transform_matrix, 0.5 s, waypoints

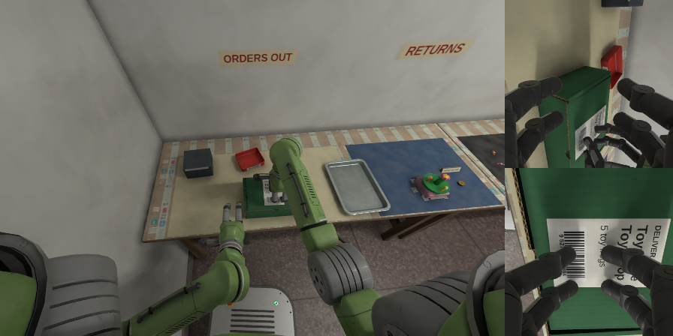R 475 -80 893, 3 1 -100, 99 10 3, 22, tips 18 -19 146, 18 19 146, -18 19 146, -18 -19 146. L 364 69 940, 83 5 -56, 56 5 83, 49, tips 19 33 147, 18 -32 147, -18 -33 147, -18 33 147. Base. Camera 105 3 1568, 59 2 -81, 3 -100 0
right matrix: -0.097 0.995 0.030 0.475 0.995 0.097 0.005 -0.080 0.002 0.031 -1.000 0.893; gripper: 0.022; thumb: 0.018 -0.019 0.146; index: 0.018 0.019 0.146; middle: -0.018 0.019 0.146; ring: -0.018 -0.019 0.146
left matrix: -0.066 0.556 0.829 0.364 0.998 0.046 0.048 0.069 -0.011 0.830 -0.557 0.940; gripper: 0.049; thumb: 0.019 0.033 0.147; index: 0.018 -0.032 0.147; middle: -0.018 -0.033 0.147; ring: -0.018 0.033 0.147
base: 0.000 0.000 0.000

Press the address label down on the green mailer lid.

right matrix: -0.097 0.995 0.031 0.475 0.995 0.097 0.007 -0.080 0.004 0.031 -0.999 0.896; index: 0.018 0.018 0.147; middle: -0.018 0.020 0.147
left matrix: -0.066 0.556 0.829 0.363 0.998 0.046 0.048 0.069 -0.012 0.830 -0.558 0.940; index: 0.018 -0.033 0.147
